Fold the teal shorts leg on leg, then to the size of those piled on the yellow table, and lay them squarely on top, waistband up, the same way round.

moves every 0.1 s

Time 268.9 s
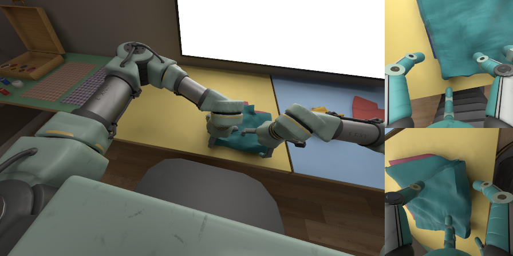C554 R565618320507593536418526448106t500439647i553530647m447530647e627560274 L524618329507593535599491505106t500561647i553470647m447470647e458549338

R493501503503523509500i504502500 L493502503500477491500e492510501
R496502503503518507500t500496500i503502500m496502500 L495503503500481493500t500504500i504498500m496498500e494507501
R497505502502513505500 L497505502500487495500e498505500
R499508502 L499507502e499504500
R499510501 L500510502e500504500
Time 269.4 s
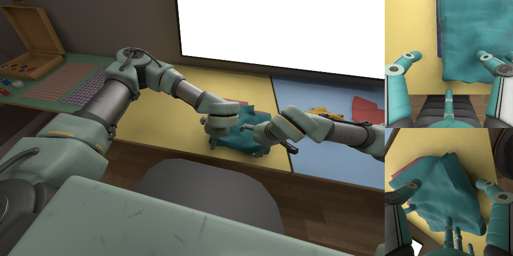C554 R564620322507593537407519470116t500434647i557533647m443533647e625565275 L522620330507593537594482528116t500567647i557467647m443467647e456552338

R499511502 L500510502e501501500
R499510501 L499511502e500503500
R499509501 L499509501e500503500
R499507500 L499507501e499505500
R499505500 L499505500e500503500
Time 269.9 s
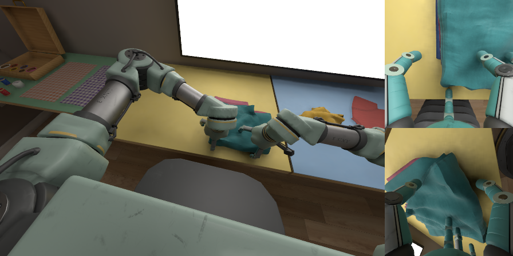C554 R564624322507593537406518471117t500434647i557533647m442533647e625568275 L522624331507593537594482529117t500567647i558467647m443467647e457553338

R499503500 L499503499
L499501499
hold
hold
R501499500 L501499501
R502499502 L502499502
